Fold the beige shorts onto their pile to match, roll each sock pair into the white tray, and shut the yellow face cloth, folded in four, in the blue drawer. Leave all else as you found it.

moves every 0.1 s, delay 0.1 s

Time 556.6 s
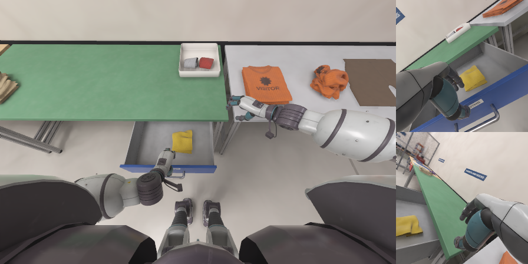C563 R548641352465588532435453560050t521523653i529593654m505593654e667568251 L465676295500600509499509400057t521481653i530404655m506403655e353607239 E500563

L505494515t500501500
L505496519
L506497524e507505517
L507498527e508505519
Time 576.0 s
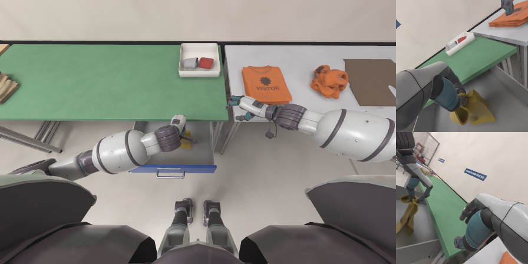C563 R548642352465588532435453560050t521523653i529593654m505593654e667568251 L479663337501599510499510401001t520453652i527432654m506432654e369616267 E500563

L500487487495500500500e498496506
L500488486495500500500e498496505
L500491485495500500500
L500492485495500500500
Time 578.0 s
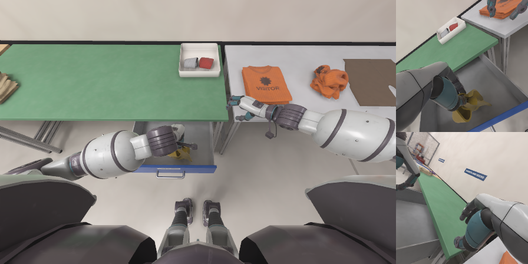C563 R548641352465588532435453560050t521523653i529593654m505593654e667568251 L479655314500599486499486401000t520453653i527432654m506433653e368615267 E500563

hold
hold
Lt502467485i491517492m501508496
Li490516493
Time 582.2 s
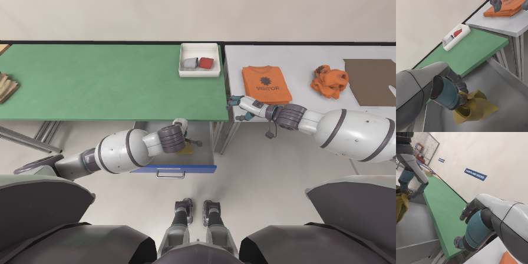C563 R548641352465588532435453560050t521523653i529593654m505593654e667568251 L479660329490600501499501400000t520450652i533433654m506434653e373618271 E500563

L501508517505500503500i501523490m501509496
L500507517505500502500
L500507518506500501500
L500507518506500501500i495521490m501510495
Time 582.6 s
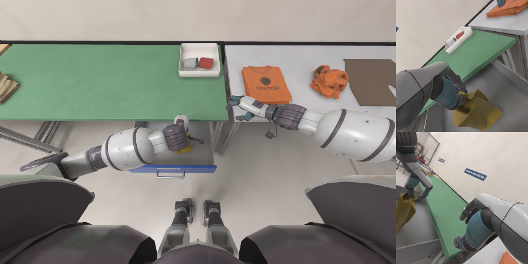C563 R548642352465588532435453560050t521523653i529593654m505593654e667568251 L479663337487599507499507400000t520451653i534434654m506433654e375619273 E500563

L500508518506500500500i493520491e502500504
L501507519506500500500t506468486e501499504
L500508519506500500500i502522490
L500508518506500500500
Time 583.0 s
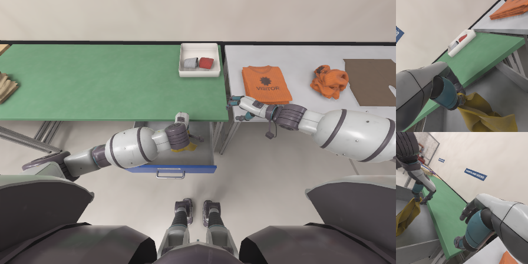C563 R548641351465588532435453560050t521523653i529593654m505593654e667568251 L479666344486598515499515401000t516450652i526433654m506434654e376619274 E500563

L500510515505500500500
L500510513505500499500i493519491
L500510511506501499500
L499511510506501499500i490516493
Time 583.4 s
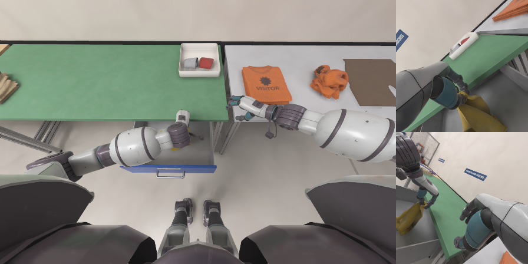C563 R548641352465588532435453560050t521523653i529593654m505593654e667568251 L480670352486596522499523403000t520449652i539437653m507432654e377620275 E500563

L499512508506501498500
L500513507506501498500m500512494
L500514504506500498500i493519491e499502494
L500513502505500498500
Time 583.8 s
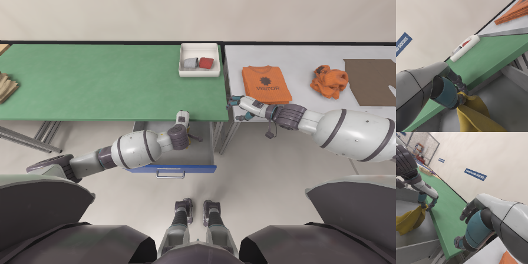C563 R548642352465588532435453560050t521523653i529593654m505593654e667568251 L479675356488594531499531405000t518449652i535436654m506432654e377621272 E500563

L499513500504501498500
L499514499504501498500
L499513498504501498500
L500513498503501498500
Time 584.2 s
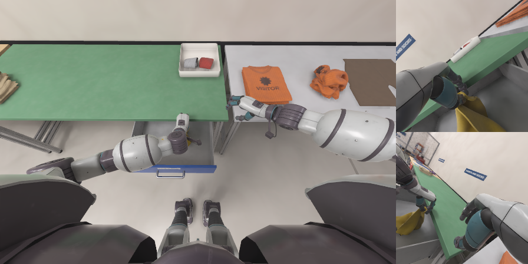C563 R548642352465588532435453560050t521523653i529593654m505593654e667568252 L479680357491593537499537407000t518449652i535436654m505432654e377622270 E500563

L499512498503500499500
L500510497502500499500
L500506498
hold
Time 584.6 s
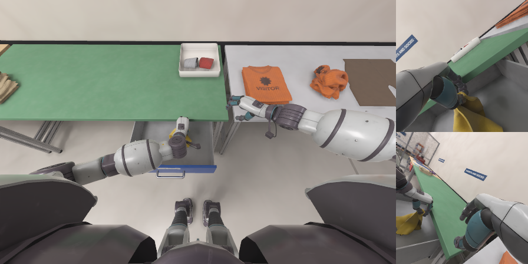C563 R548642352465588532435453560050t521523653i529593654m505593654e667568251 L479685355493591540499540409000t518449652i535436654m505432654e377624266 E500563

hold
hold
hold
hold
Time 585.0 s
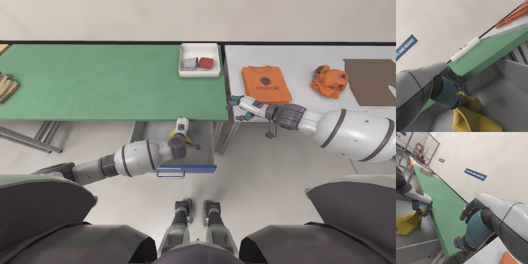C563 R548642352465588532435453560050t521523653i529593654m505593654e667568252 L479686355493591541499541409000t518449652i535436654m505432654e377624266 E500563

hold
L500496499499500499500
L500491497e494495503
L500487496498501499500
L500487495497501499500
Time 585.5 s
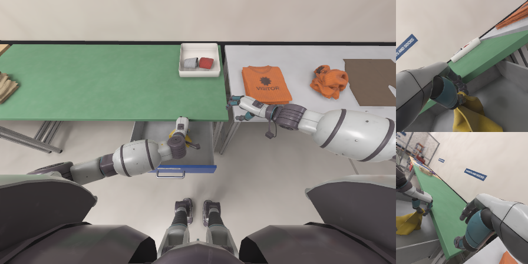C563 R548642352465588532435453560050t521523653i529593654m505593654e667568251 L479683355494592540499540408000t518449652i535436654m505432654e376623266 E500563

L499486496497501498500
L500484495497501498500
L499482496497501498500
L500482497497500498500
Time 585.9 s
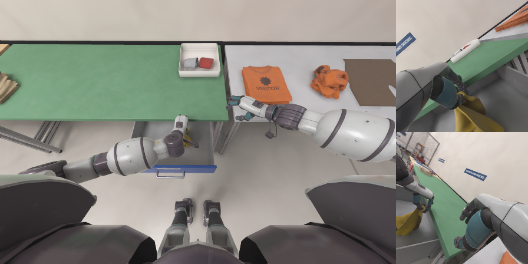C563 R548641352465588532435453560050t521523653i529593654m505593654e667568251 L479677352497593536499536407000t518449652i535436654m505432654e373620267 E500563

L500481498497500498500e493491506
L500480498496501498500
L499477500496501499500
L499477500496500500500
